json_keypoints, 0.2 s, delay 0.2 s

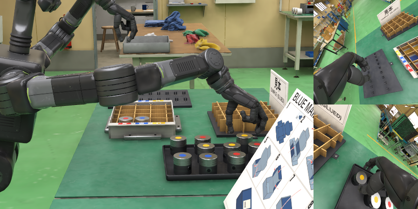R 707 -285 62, 3 -1 -100, 97 -26 3, 59, tips 15 10 124, 24 84 125, 6 83 126, -10 40 66, -22 39 59. L 441 335 257, 0 0 -100, -100 1 0, 13, tips 15 -32 124, 23 -61 125, 6 -61 125, -10 -40 65, -21 -39 60. Base. Camera 233 -1532 486, 17 95 -26, 98 -18 -2
{"right": {"points": [704.2, -283.7, 182.1, 669.4, -274.5, 61.1, 745.3, -294.6, 63.2], "thumb": [14.6, 9.9, 124.4], "index": [23.8, 83.6, 125.4], "middle": [5.9, 83.4, 125.6], "ring": [-10.3, 40.1, 65.7], "little": [-21.8, 39.4, 59.5]}, "left": {"points": [441.5, 335.0, 377.3, 424.7, 334.8, 257.3, 458.1, 334.4, 257.3], "thumb": [14.7, -32.4, 124.4], "index": [23.3, -60.5, 125.1], "middle": [6.2, -61.1, 125.3], "ring": [-9.6, -40.2, 65.5], "little": [-21.2, -39.0, 59.8]}, "base": [0.0, 0.0, 0.000]}

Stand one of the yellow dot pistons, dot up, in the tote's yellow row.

{"right": {"points": [703.9, -284.1, 165.9, 669.0, -274.8, 44.9, 745.0, -295.0, 47.0], "index": [23.8, 83.8, 125.4], "middle": [5.9, 83.5, 125.6], "little": [-21.5, 39.4, 59.6]}, "left": {"points": [441.6, 334.8, 377.4, 424.7, 334.6, 257.4, 458.2, 334.2, 257.4], "thumb": [14.8, -33.1, 124.4], "index": [23.2, -60.5, 125.0], "middle": [6.2, -61.2, 125.4], "ring": [-9.6, -40.3, 66.4], "little": [-20.8, -38.7, 59.2]}}
